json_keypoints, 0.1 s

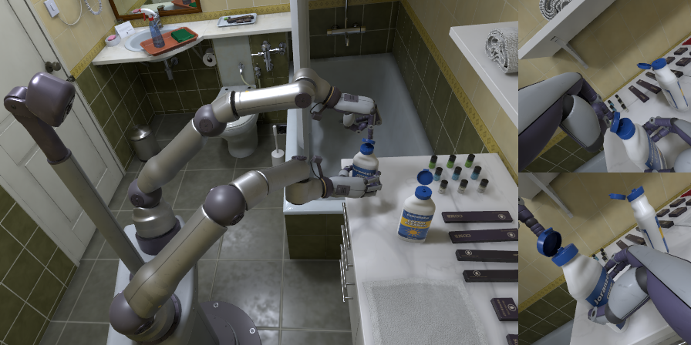R 744 89 105, 65 68 -34, 73 -69 0, 71, tips 16 8 137, 27 97 138, 6 96 138, -15 88 134. L 759 106 245, 33 -13 -94, -88 33 -35, 0, tips 23 -48 89, 22 -52 137, 5 -36 99, -11 -31 88. Camera 382 -668 922, 3 72 -69, 98 -16 -13
{"right": {"points": [666.7, 7.5, 146.7, 711.0, 120.7, 105.3, 777.3, 57.9, 105.3], "thumb": [16.5, 8.4, 136.9], "index": [26.6, 96.6, 138.0], "middle": [5.5, 95.8, 137.6], "ring": [-15.1, 88.0, 133.9]}, "left": {"points": [719.2, 122.2, 357.1, 750.0, 109.7, 241.3, 767.5, 103.2, 248.4], "thumb": [23.3, -47.9, 88.9], "index": [22.5, -52.1, 137.1], "middle": [5.5, -36.4, 98.5], "ring": [-10.9, -30.7, 88.3]}}

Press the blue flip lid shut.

{"right": {"points": [666.7, 7.6, 146.3, 716.2, 115.8, 104.9, 772.0, 63.0, 105.0], "thumb": [18.6, 44.4, 130.8], "index": [24.6, 71.5, 135.9], "middle": [5.5, 82.3, 135.6], "ring": [-15.1, 87.8, 134.0]}, "left": {"points": [716.1, 110.7, 350.9, 741.2, 101.0, 233.5, 759.1, 94.3, 239.6], "thumb": [23.8, -47.4, 88.2], "index": [22.6, -52.4, 137.2], "middle": [5.5, -36.3, 98.4], "ring": [-11.0, -30.7, 88.5]}}
